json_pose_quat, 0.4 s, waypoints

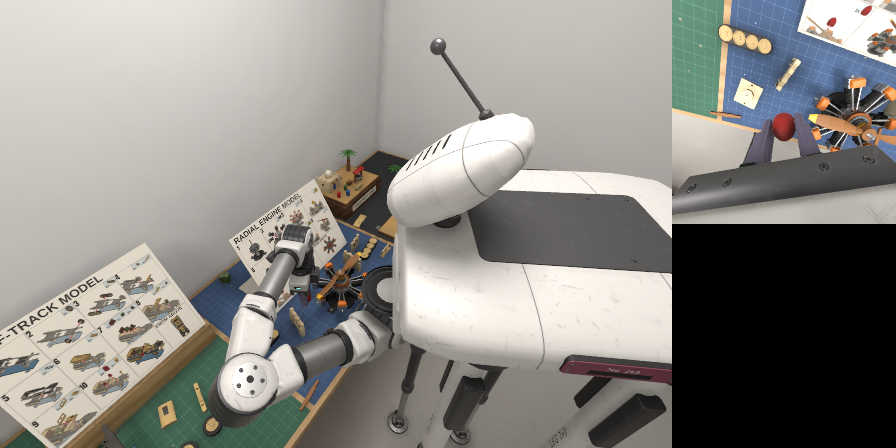R 469 -120 195, 0 0 -100, 1 -100 0, 29. Base. Camera 283 451 965, 12 -75 -65, -99 -12 -3
{"arm": {"position": [0.469, -0.120, 0.195], "rotation": [0.001, -1.000, -0.005, -0.002], "gripper": 0.029}, "base": [0.000, 0.000, 0.000]}

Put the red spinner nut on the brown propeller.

{"arm": {"position": [0.413, -0.219, 0.198], "rotation": [-0.001, -0.994, -0.110, 0.000], "gripper": 0.023}}
